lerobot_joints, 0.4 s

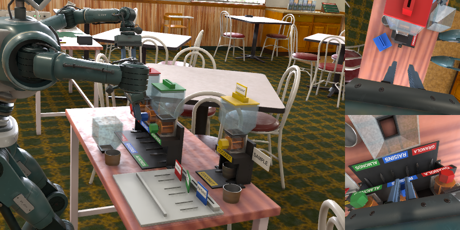R joints 89 36 -97 115 72 -74 -98, 439 -82 137, 26 12 -96, -1 99 12, 13. L joints 106 49 -93 95 -69 87 -40, 481 193 283, 1 -26 -97, -100 -5 0, 31. Torso joints 354. Base. Camera -74 -1553 667, 39 87 -31, 92 -38 8
{"right_j1.pos": 88.6, "right_j2.pos": 36.2, "right_j3.pos": -96.7, "right_j4.pos": 115.3, "right_j5.pos": 71.6, "right_j6.pos": -74.5, "right_j7.pos": -97.6, "right_grip.pos": 12, "left_j1.pos": 106.1, "left_j2.pos": 48.6, "left_j3.pos": -93.3, "left_j4.pos": 94.7, "left_j5.pos": -68.9, "left_j6.pos": 86.6, "left_j7.pos": -40.5, "left_grip.pos": 28, "t1.pos": 353.8, "forward.pos": 0.0, "left.pos": 0.0, "turn_left.pos": 0.0}

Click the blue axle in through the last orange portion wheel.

{"right_j1.pos": 88.7, "right_j2.pos": 37.2, "right_j3.pos": -96.6, "right_j4.pos": 120.1, "right_j5.pos": 70.2, "right_j6.pos": -75.8, "right_j7.pos": -94.1, "right_grip.pos": 7, "left_j1.pos": 106.1, "left_j2.pos": 48.7, "left_j3.pos": -93.3, "left_j4.pos": 94.9, "left_j5.pos": -68.9, "left_j6.pos": 86.6, "left_j7.pos": -40.4, "left_grip.pos": 28, "t1.pos": 353.8, "forward.pos": 0.2, "left.pos": 0.0, "turn_left.pos": 0.0}
